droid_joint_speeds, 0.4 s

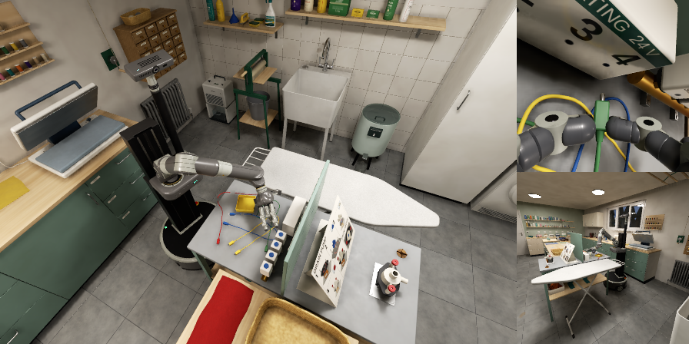R joints 5 49 51 104 -126 77 128, 714 222 930, 71 -26 -65, 36 -67 65, 8, tips 0 -19 157, 30 97 175, 0 13 160, -30 95 176. Torso joints 709. Base. Camera 1153 -302 2134, -47 46 -75, 73 68 -4

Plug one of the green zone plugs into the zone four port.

[-0.05, 0.03, -0.03, -0.06, -0.02, 0.00, -0.04, 1.00, 0.000, -0.009, 0.007, 0.000, -0.009, 0.004, 0.000, 0.017, 0.012, 0.000, -0.007, 0.002, 0.000, 0.000, 0.000, 0.000]
